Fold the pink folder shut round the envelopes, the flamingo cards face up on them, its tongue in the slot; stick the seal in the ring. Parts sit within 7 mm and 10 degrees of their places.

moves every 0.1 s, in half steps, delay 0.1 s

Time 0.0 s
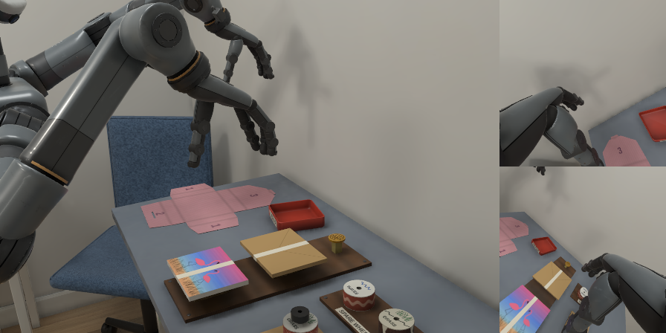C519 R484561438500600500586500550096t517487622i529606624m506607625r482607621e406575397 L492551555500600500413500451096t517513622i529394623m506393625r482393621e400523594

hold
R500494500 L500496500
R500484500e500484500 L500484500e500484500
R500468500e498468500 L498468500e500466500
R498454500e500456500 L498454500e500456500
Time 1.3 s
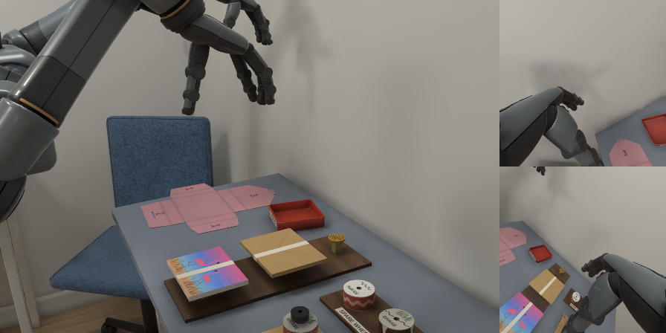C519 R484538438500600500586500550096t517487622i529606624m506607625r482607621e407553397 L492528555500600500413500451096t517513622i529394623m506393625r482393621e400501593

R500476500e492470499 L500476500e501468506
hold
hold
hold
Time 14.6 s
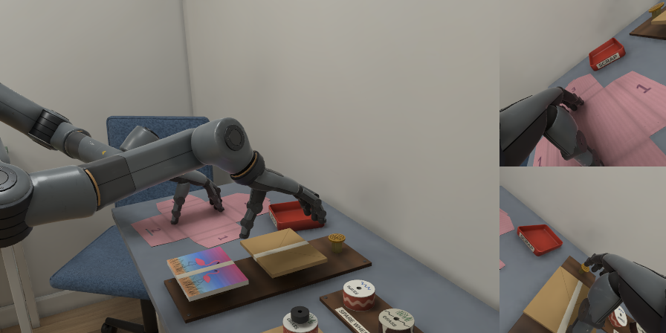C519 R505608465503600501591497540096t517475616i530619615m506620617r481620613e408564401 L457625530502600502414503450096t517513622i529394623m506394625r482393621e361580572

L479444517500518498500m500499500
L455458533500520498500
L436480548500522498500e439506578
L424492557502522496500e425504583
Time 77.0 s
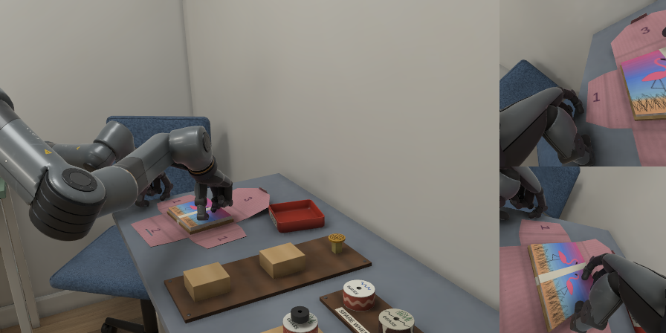C519 R467627521495599489543512589024t517518608i526574609m506544575r487541567e424573423 L425632558496600491450491414023t517482608i526427608m506456575r487460567e333595580

L516508485498500504500i500498502
R498518500i501511504 L514500490490504508500
L508490498482510511500
L508480498484514508500
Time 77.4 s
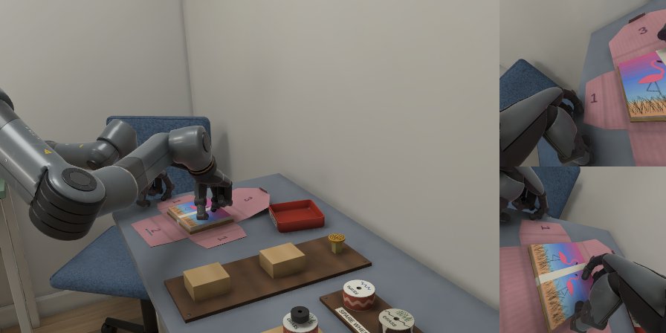C519 R467627521495599489543512590025t517518608i527576609m506544575r487541567e424573423 L426631557492599486449484416024t517482608i526426610m506456575r487460567e335594579

R500518500 L508470498490514506500
R498518496i501508503 L510462490496516502500i500499500
Ri500506503 L513460484502516498500
L517466477506516496500i500500499
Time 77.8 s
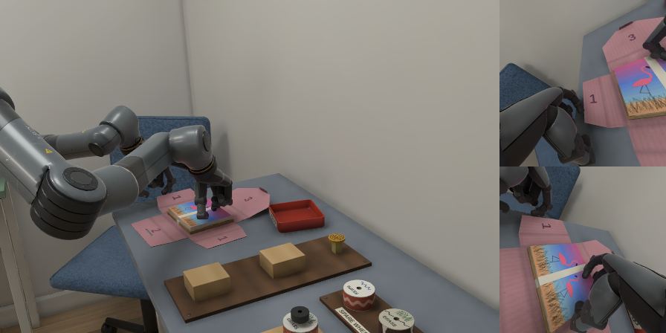C519 R467627522495599490543512590026t517518608i527579609m506544575r487541567e424573423 L427623556489598484441480421024t517482608i527425610m506456575r487460567e337593581

Ri500503503 L517474475508516494500
R500520496i500502503 L517484475508516494500
L515492476506516494500
Ri500501503 L515500475504514496500e512492504
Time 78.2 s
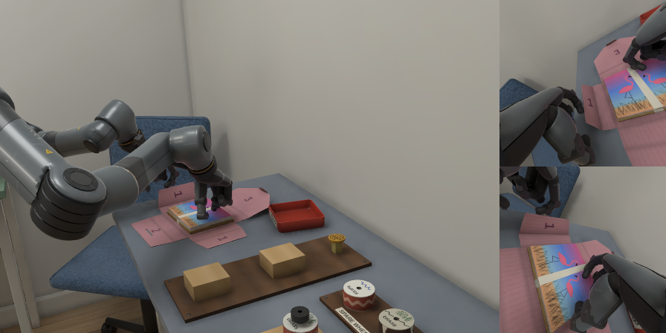C519 R467627522495599490543511590026t517518608i527578609m506544575r487541567e424573423 L430619551492599491432487428024t517482608i527425609m506456575r487460567e340591581

Ri500501503 L515504477504512496500
Ri500500503 L512512488504510498500i500501500
Ri500500503 L504520496502508498500
Ri500499503
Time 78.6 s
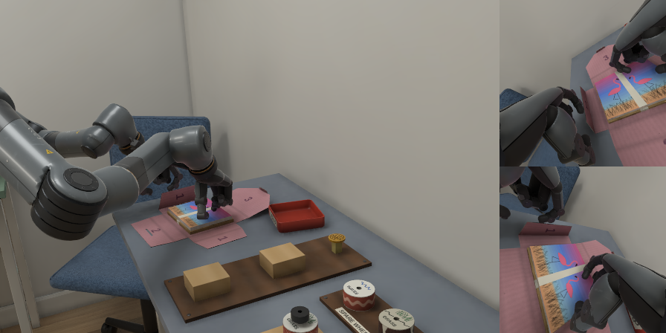C519 R467627522495599490543511590026t517519608i527577609m506544575r487541567e424573423 L432621548494600494427491433024t517482608i526426609m506456575r487460567e341590582

Ri500499503 L500508502500502500500
Ri500499503
Ri500498502
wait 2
Ri500498502 L502500498
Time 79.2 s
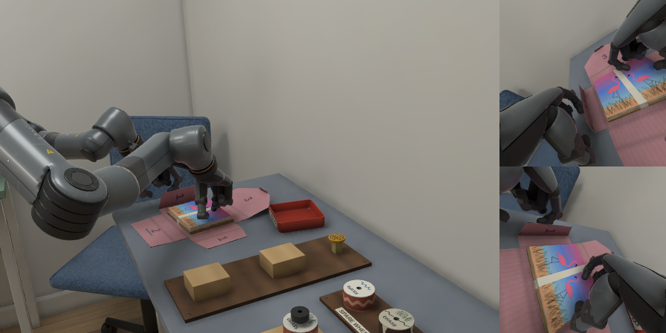C519 R467627522495599490543512590024t517519608i526574609m506544575r487541567e424573423 L431622548494600494426491433024t517482608i526426609m506456575r487460567e340591582

L502500496
hold
hold
Ri500501502
